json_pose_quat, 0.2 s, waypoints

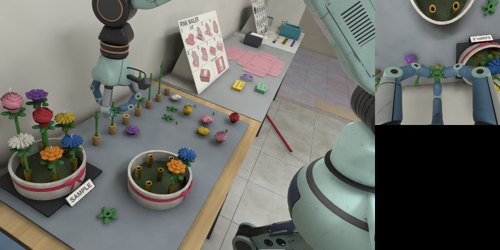R 537 184 139, 0 1 -100, 59 81 1, 27, tips 0 -23 132, 18 10 132, -18 10 131. Base. Camera 186 638 512, 26 -79 -55, -89 -42 18
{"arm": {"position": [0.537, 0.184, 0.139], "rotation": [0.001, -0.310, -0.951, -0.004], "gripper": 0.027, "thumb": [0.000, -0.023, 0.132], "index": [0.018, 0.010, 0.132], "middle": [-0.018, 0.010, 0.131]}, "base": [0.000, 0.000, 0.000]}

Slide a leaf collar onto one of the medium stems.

{"arm": {"position": [0.569, 0.182, 0.155], "rotation": [0.001, -0.285, -0.958, -0.002], "gripper": 0.012, "thumb": [0.000, -0.019, 0.130], "index": [0.013, 0.007, 0.129], "middle": [-0.014, 0.008, 0.129]}}
